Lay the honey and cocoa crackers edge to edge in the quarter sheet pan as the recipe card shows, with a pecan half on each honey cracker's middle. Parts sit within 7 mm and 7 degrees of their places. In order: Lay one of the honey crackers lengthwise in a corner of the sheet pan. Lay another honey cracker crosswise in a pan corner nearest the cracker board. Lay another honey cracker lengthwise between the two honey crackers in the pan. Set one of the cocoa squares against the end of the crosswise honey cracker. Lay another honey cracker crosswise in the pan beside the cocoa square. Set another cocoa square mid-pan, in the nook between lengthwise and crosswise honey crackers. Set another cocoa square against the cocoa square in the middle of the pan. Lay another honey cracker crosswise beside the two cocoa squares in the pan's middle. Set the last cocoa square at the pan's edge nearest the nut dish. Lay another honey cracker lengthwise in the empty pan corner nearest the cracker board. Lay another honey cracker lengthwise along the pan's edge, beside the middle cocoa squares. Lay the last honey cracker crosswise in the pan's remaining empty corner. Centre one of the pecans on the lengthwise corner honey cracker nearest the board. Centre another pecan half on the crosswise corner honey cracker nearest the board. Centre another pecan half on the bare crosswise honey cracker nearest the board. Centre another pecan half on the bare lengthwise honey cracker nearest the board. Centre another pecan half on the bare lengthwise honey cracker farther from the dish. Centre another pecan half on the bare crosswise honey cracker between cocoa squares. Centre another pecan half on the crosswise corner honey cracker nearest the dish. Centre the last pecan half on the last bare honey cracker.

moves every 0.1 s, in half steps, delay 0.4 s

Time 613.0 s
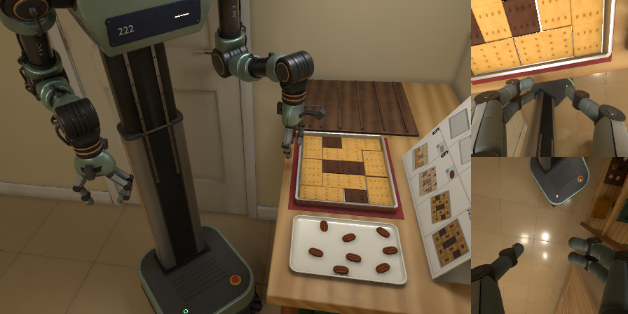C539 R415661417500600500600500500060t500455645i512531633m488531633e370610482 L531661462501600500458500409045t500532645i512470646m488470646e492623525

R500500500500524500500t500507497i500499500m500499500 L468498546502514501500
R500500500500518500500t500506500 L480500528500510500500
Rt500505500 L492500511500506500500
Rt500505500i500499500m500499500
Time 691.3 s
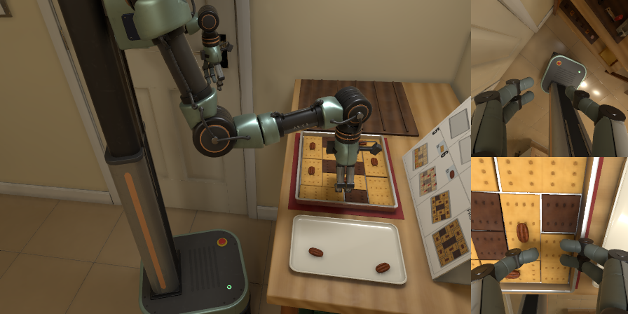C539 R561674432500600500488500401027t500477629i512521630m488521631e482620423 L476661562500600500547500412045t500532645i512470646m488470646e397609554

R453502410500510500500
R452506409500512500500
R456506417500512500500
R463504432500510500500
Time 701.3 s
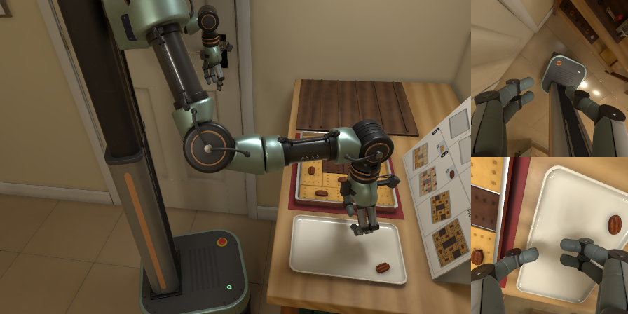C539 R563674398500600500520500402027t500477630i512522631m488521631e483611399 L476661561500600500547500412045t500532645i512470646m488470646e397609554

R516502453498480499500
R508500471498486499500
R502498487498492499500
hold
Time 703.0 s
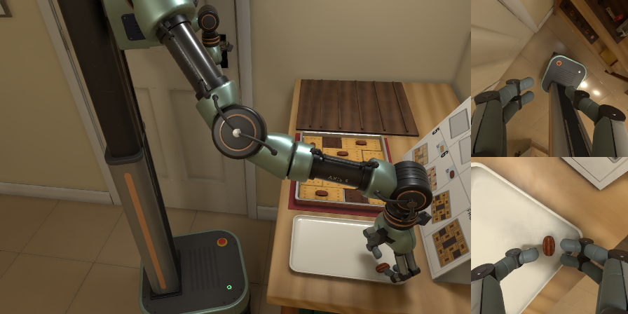C539 R573681374500600501541500409027t500477630i512522631m488521631e499601396 L476661561500600500547500412045t500532645i512470646m488470646e397609553

hold
Rt500507500i500494500m500495500
hold
Rm500495500
Rt500503500i500494500m500495500
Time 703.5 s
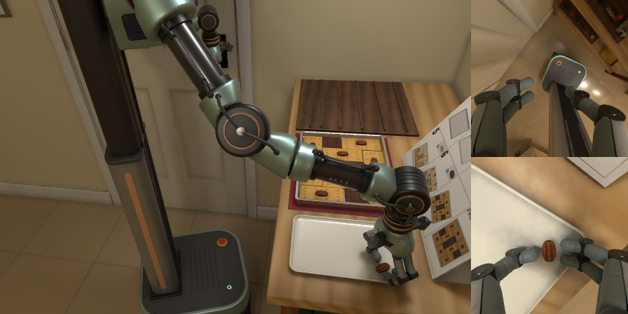C539 R573683375500600500538500408027t500477630i512522631m488521631e500602397 L476661561500600500547500412045t500532645i512470646m488470646e397609553

Ri500494500m500495500
Rt500503500i500494500m500495500
Rt500499499i500499499m500499499
Rt500501498i500499498m500499499
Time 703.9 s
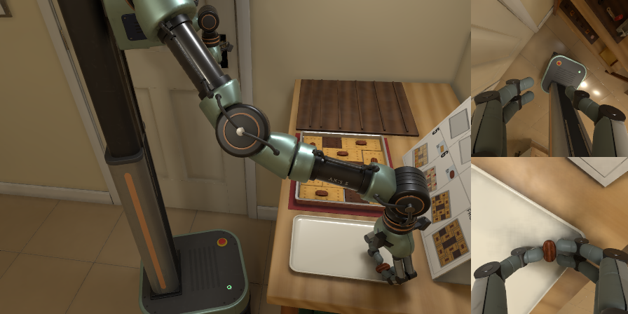C539 R573683374500600500538500408015t500484630i512516631m488516631e500602397 L476661561500600500547500412045t500532645i512470646m488470646e397609554

hold
Rt500503499i500498499m500498499
hold
hold
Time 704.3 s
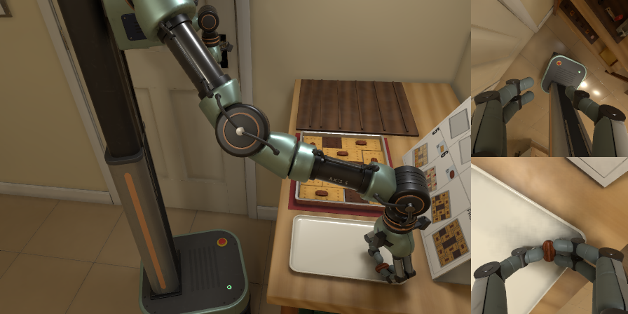C539 R573683375500600500538500408012t500484630i512513631m488513631e500601397 L476661561500600500547500412045t500532645i512470646m488470646e397609554

hold
R497488500
R498478503
R500466510500494500500
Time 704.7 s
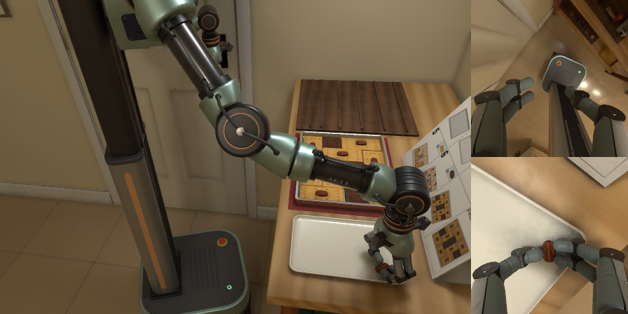C539 R573683375500600500538500408012t500484630i512513631m488513631e500601397 L476661561500600500547500412045t500532645i512470646m488470646e397609554

R502462521500484500500
R509464543500472500500
R514472564500466500500
R519482580500462500500
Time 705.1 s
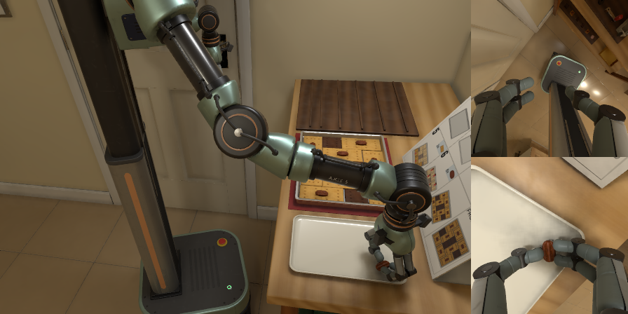C539 R573681375500600500539500408012t500484630i512513631m488513631e499602397 L476661561500600500547500412045t500532645i512470646m488470646e397609554

R524492588500462500500
R526496595500462500500
R523498595500462500500
R522498594500462500500
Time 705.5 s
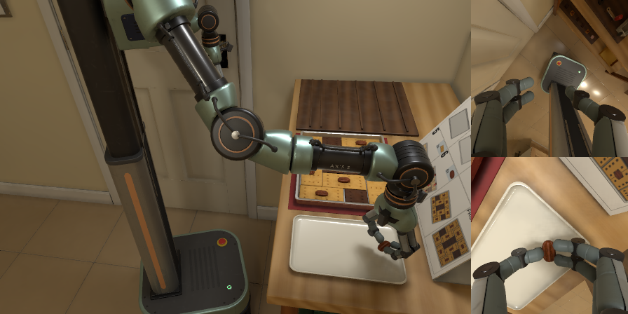C539 R575674385500600500557500418012t500484630i512513631m488513631e498603398 L476661561500600500547500412045t500532645i512470646m488470646e397609553

R522500594500462500500
R523500592500462500500
R522502589500462500500
R521502584501460498500
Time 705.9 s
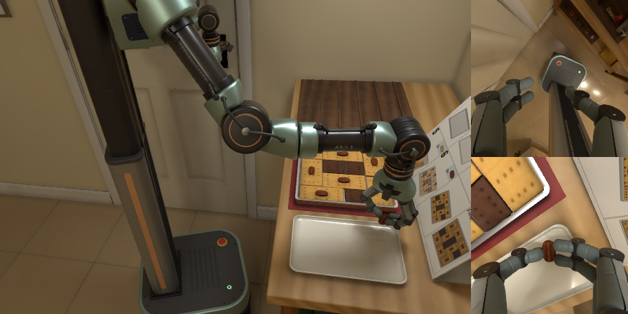C539 R581674404500600500577500437012t500484630i512513631m488513631e501607408 L476661561500600500547500412045t500532645i512470646m488470646e397609553

R518504572501462498500
R511502550500470500500
R505500531500478500500
R501498513500488500500
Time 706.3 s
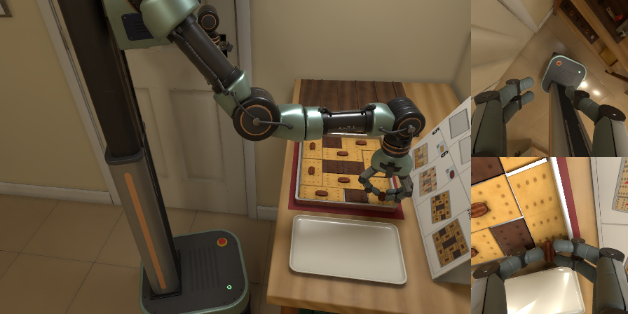C539 R586675423500600500592500461012t500484630i512513631m488513631e506608422 L476661561500600500547500412045t500532645i512470646m488470646e397609553

hold
hold
hold
R497502500499500494500
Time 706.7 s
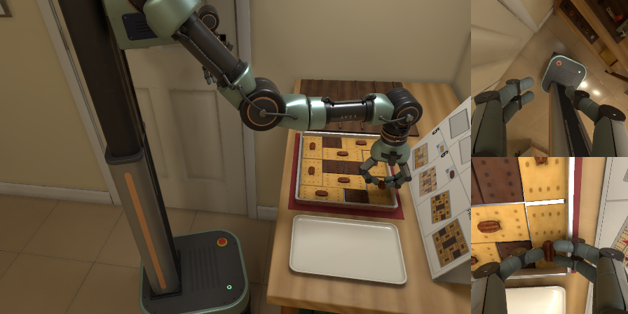C539 R588676433500600501598500481012t500484630i512513631m488513631e510608430 L476661562500600500547500412045t500532645i512470646m488470646e396609553

R497508500498500489500
R496518502497500483500
R496522502495500479500
R496518502496500482500
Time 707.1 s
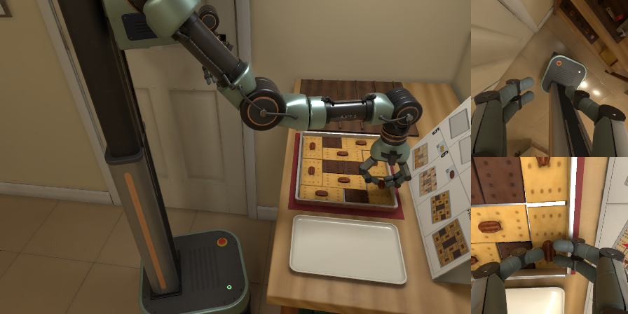C539 R589676433500600501598500481012t500484630i512513631m488513631e510607430 L476661561500600500547500412045t500532645i512470646m488470646e396609553

R496512502498500486500i500499500
Rt500501500m500499500
Rt500499500i500501500m500501500
Rt500497500i500502500m500502500
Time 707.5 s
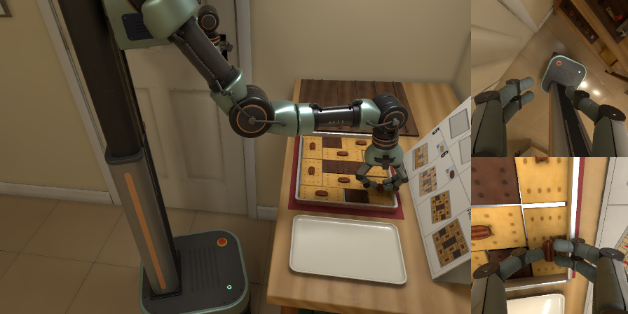C539 R588680433512599498598488482012t500484630i512513631m488513631e504612430 L476661561500600500547500412045t500532645i512470646m488470646e396609553

Rt500496500i500504500m500504500
Ri500505500m500505500
Rm500503500
hold
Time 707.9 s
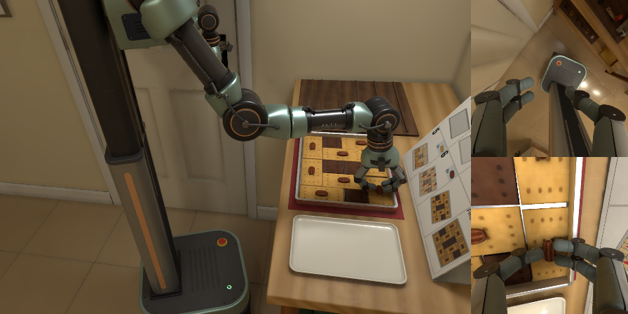C539 R588681434516599497597484482013t500483630i512513631m488514631e500614430 L476661561500600500547500412045t500532645i512470646m488470646e397609553

hold
hold
hold
R498492499
R497484500
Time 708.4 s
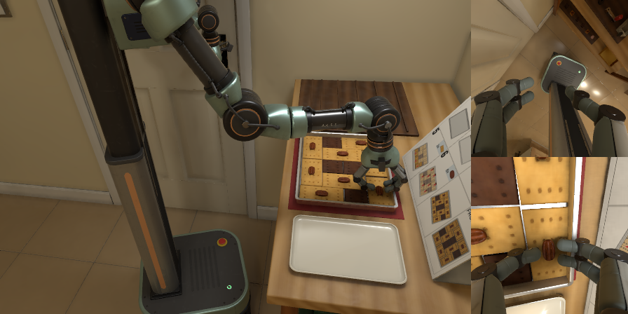C539 R588681434516599497597484482021t500480630i512518631m488518631e500614430 L476661561500600500547500412045t500532645i512470646m488470646e397609553

R497486500
hold
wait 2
R500482500500500503500
R500462500t500497500i500503500m500503500
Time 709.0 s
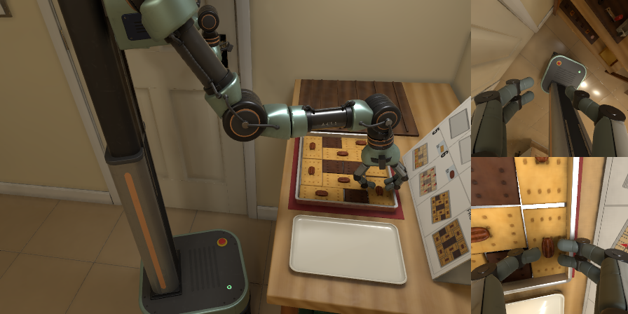C539 R588679434516599497597484482021t500480630i512518631m488518631e500614430 L476661561500600500547500412045t500532645i512470646m488470646e397609553

R499444502503500507500t500489501i500512500m500512500
R493438503502500511500t500485504i500519508m500520508
R488432506502500511500t500484511i500517512m500517512
R480430511502500511500t500485512i500510510m500510510
R470432518502500511500i500507507m500507507
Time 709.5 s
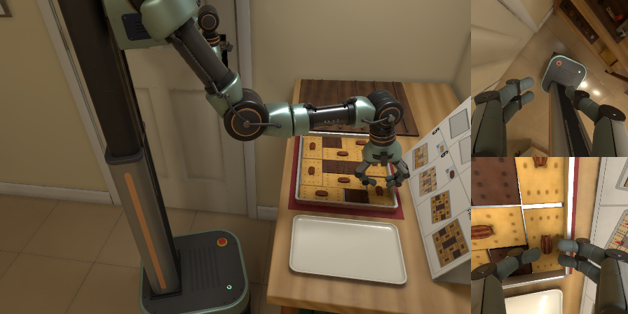C539 R589675434515599498597485482022t500479630i512519631m488519631e501613429 L476661561500600500547500412045t500532645i512470646m488470646e397609553

R462432522502500511500
R461444524502500511500i500503502
R466458520
R474476516
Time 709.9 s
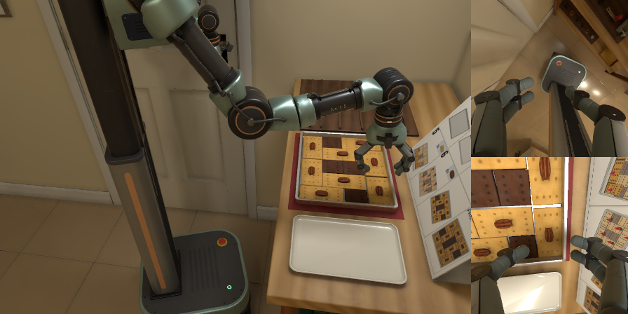C539 R586662435508600499598492481061t500460640i512539642m488539642e503612429 L476661561500600500547500412045t500532645i512470646m488470646e397609553

R484492508500500503500
R492498504
hold
hold
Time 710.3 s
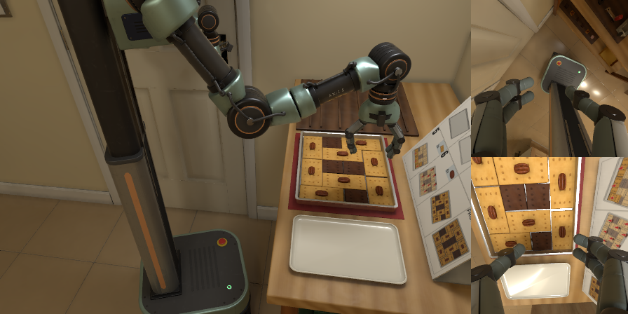C539 R579650439501600500598499481070t500455644i512543645m488543645e502613430 L475661561500600500547500412045t500532645i512470646m488470646e396609553

hold
hold
hold
hold
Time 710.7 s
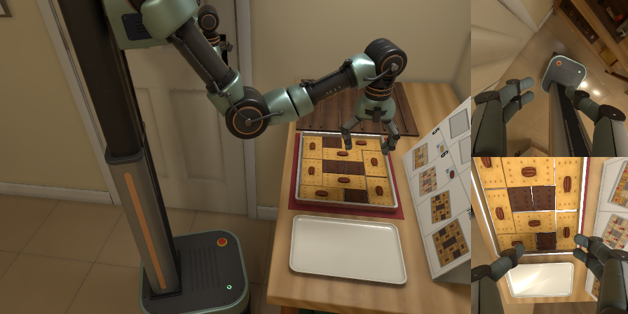C539 R577649441500600500598500481070t500456644i512543646m488543645e501613431 L476661561500600500547500412045t500532645i512470646m488470646e397609553

hold
hold
hold
hold
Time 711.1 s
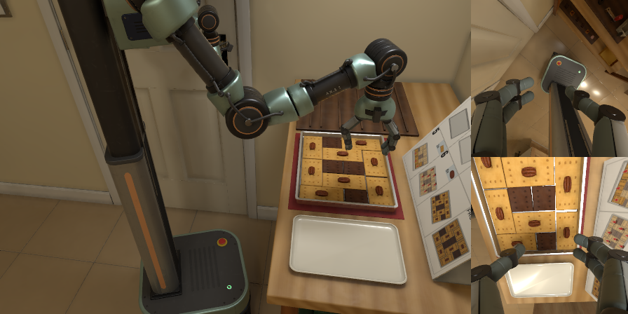C539 R577649441500600500598500481070t500456644i512543646m488543645e501613431 L476661561500600500547500412045t500532645i512470646m488470646e397609553

hold
hold
hold
hold
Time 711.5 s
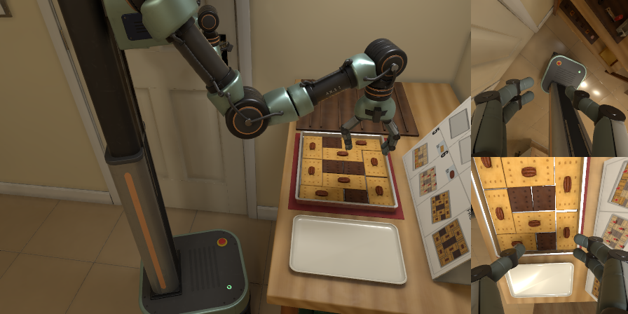C539 R577649441500600500598500481070t500456644i512543646m488543645e502613431 L476661561500600500547500412045t500532645i512470646m488470646e397609553

done
